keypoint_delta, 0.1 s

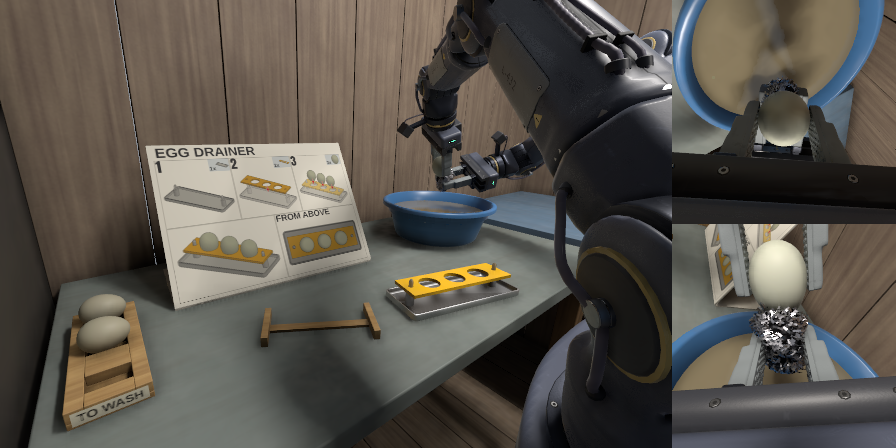R 288 130 854, -96 26 -12, -22 -45 87, 31. L 269 87 827, 26 83 50, -24 -44 86, 42. Base. Camera 300, 0 28 96, 100 -1 0

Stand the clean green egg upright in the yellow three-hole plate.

R500501500498500505500504497 L501500500502503495498499503 B500500500
